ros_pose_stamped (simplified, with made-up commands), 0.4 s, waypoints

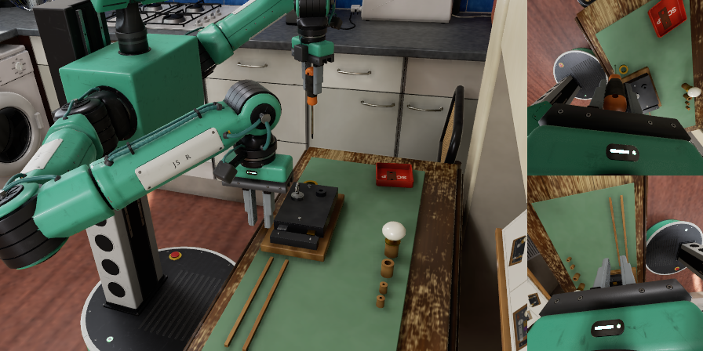R 518 -371 971, 1 1 -100, -100 -3 -1, 19. L 472 135 1023, 0 0 -100, 81 -59 0, 31. Base. Camera 785 -1013 1469, -32 80 -51, 94 35 -5
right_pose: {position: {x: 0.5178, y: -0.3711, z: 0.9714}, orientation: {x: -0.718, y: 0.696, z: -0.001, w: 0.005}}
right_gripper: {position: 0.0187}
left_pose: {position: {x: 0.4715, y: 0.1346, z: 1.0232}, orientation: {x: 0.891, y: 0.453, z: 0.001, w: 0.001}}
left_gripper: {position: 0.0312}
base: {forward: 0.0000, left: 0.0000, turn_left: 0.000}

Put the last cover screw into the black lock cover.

right_pose: {position: {x: 0.5177, y: -0.3741, z: 0.9724}, orientation: {x: -0.719, y: 0.695, z: -0.001, w: 0.004}}
left_pose: {position: {x: 0.4987, y: 0.0074, z: 1.0155}, orientation: {x: 0.892, y: 0.453, z: 0.002, w: 0.003}}
left_gripper: {position: 0.0000}
